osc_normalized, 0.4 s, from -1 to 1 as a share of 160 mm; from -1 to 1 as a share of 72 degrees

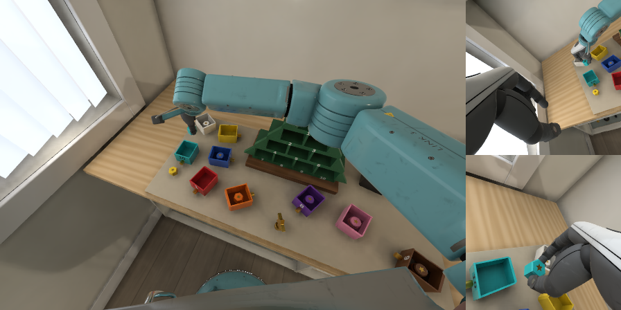R 583 72 895, 0 0 -100, 98 21 0, 12, tips 15 28 124, 16 66 125, 7 44 65. L 329 291 1173, 0 0 -100, -99 17 0, 18, tips 15 -24 124, 15 -70 126, 6 -43 74. Base. Camera 156 -8 1314, 59 -7 -81, -12 -99 0

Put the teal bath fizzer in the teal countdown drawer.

[-0.083, 0.180, -0.263, 0.005, -0.006, -0.006, 1.00, 0.012, 0.061, -0.014, 0.007, -0.051, -0.019, 0.000, -0.001, -0.011, 0.000, 0.000, 0.000, 0.000, 0.000, 0.000, 0.62, 0.000, 0.000, 0.000, 0.000, 0.000, 0.000, 0.000, 0.000, 0.000, 0.000, 0.000, 0.000]
